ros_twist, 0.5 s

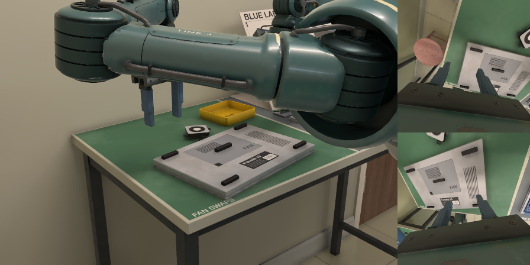R 386 -89 126, -1 27 -96, 0 -96 -27, 58. L 456 175 133, 0 0 -100, 0 -100 0, 62. Base. Camera -198 721 425, 66 -65 -36, -71 -71 -2

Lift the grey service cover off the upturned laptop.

right_twist: {linear: {x: 0.079, y: 0.029, z: -0.129}, angular: {x: 0.44, y: 0.00, z: -0.01}}
right_gripper: {position: 0.000}
left_twist: {linear: {x: -0.039, y: -0.202, z: -0.094}, angular: {x: -0.01, y: 0.00, z: 0.00}}
left_gripper: {position: 0.062}
cmd_vel: {linear: {x: 0.000, y: 0.000}, angular: {z: 0.000}}
